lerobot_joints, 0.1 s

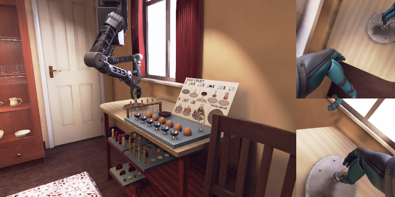R joints -31 34 -46 117 -16 -37 23, 169 -60 84, 0 1 -100, 76 65 0, 35, tips 15 22 124, 23 71 125, 6 72 125, -10 41 66. L joints -39 19 -7 138 9 -104 12, 143 241 203, -70 11 -71, -71 5 70, 96, tips 15 12 123, 21 -106 124, 4 -106 125, -13 -107 122. Torso joints 633. Base. Camera 163 -1738 436, 7 98 -21, 100 -7 -1
{"right_j1.pos": -30.8, "right_j2.pos": 33.5, "right_j3.pos": -45.7, "right_j4.pos": 116.9, "right_j5.pos": -15.8, "right_j6.pos": -37.1, "right_j7.pos": 22.6, "right_grip.pos": 36, "right_thumb_x.pos": 15.3, "right_thumb_y.pos": 21.9, "right_thumb_z.pos": 124.0, "right_index_x.pos": 23.4, "right_index_y.pos": 71.5, "right_index_z.pos": 125.2, "right_middle_x.pos": 6.5, "right_middle_y.pos": 71.7, "right_middle_z.pos": 125.0, "right_ring_x.pos": -9.8, "right_ring_y.pos": 40.5, "right_ring_z.pos": 66.0, "left_j1.pos": -39.0, "left_j2.pos": 18.6, "left_j3.pos": -7.1, "left_j4.pos": 138.1, "left_j5.pos": 9.1, "left_j6.pos": -104.3, "left_j7.pos": 12.2, "left_grip.pos": 100, "left_thumb_x.pos": 15.1, "left_thumb_y.pos": 12.0, "left_thumb_z.pos": 123.1, "left_index_x.pos": 21.1, "left_index_y.pos": -105.7, "left_index_z.pos": 124.2, "left_middle_x.pos": 4.0, "left_middle_y.pos": -106.2, "left_middle_z.pos": 125.3, "left_ring_x.pos": -12.5, "left_ring_y.pos": -106.9, "left_ring_z.pos": 121.6, "t1.pos": 632.9, "forward.pos": 0.0, "left.pos": 0.0, "turn_left.pos": 0.0}

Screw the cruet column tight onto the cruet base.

{"right_j1.pos": -14.5, "right_j2.pos": 43.4, "right_j3.pos": -57.7, "right_j4.pos": 116.1, "right_j5.pos": 10.4, "right_j6.pos": -34.5, "right_j7.pos": -1.6, "right_grip.pos": 36, "right_thumb_x.pos": 15.4, "right_thumb_y.pos": 21.7, "right_thumb_z.pos": 124.1, "right_index_x.pos": 23.2, "right_index_y.pos": 71.6, "right_index_z.pos": 125.3, "right_middle_x.pos": 6.5, "right_middle_y.pos": 71.7, "right_middle_z.pos": 125.0, "right_ring_x.pos": -9.8, "right_ring_y.pos": 40.5, "right_ring_z.pos": 66.1, "left_j1.pos": -39.1, "left_j2.pos": 18.6, "left_j3.pos": -7.1, "left_j4.pos": 137.9, "left_j5.pos": 9.2, "left_j6.pos": -104.0, "left_j7.pos": 12.2, "left_grip.pos": 100, "left_thumb_x.pos": 15.0, "left_thumb_y.pos": 11.9, "left_thumb_z.pos": 123.1, "left_index_x.pos": 21.1, "left_index_y.pos": -105.6, "left_index_z.pos": 124.2, "left_middle_x.pos": 4.0, "left_middle_y.pos": -106.2, "left_middle_z.pos": 125.3, "left_ring_x.pos": -12.6, "left_ring_y.pos": -106.9, "left_ring_z.pos": 121.5, "t1.pos": 634.4, "forward.pos": -0.1, "left.pos": 0.0, "turn_left.pos": 0.0}
